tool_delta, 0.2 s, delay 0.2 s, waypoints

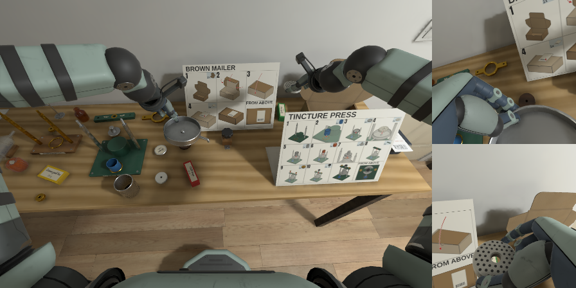R 268 388 527, -43 80 42, 71 1 71, 36, tips 13 5 104, 13 71 105, 5 38 53, -8 36 47. L -133 423 407, 40 91 -6, 48 -26 -84, 0, tips 13 -32 104, 20 -40 105, 5 -42 105, -8 -37 47. Base. Head 0 54. Camera 693, 0 81 58, 100 0 0

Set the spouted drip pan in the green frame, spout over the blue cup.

R500500500500500500485t501512499i501489499m500500500r500499501 L500500499500500499500t510460471i493519489m497521484r500500500 B505554490 E500499
